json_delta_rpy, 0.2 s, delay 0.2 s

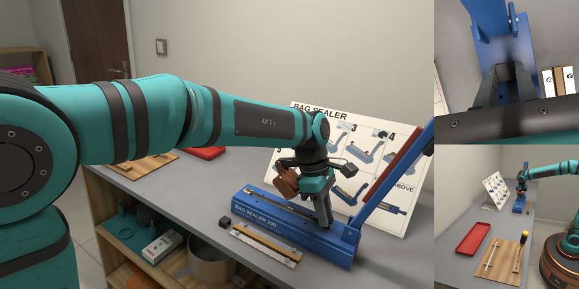R 539 -352 86, -11 -36 -93, -96 28 1, 25. Base. Camera -42 -281 518, 85 32 -42, 36 -93 2

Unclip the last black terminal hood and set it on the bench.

{"arm": {"position": {"x": -0.2, "y": -0.3, "z": 5.7}, "grip": 0.01}}
